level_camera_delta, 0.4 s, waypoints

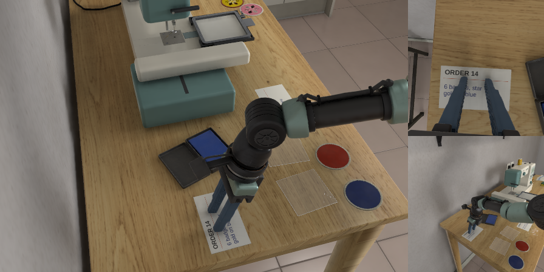R 21 663 404, -28 96 -7, -25 0 97, 30. Camera 678, 0 74 68, 100 0 0

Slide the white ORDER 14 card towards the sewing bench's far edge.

R472503497500502503500
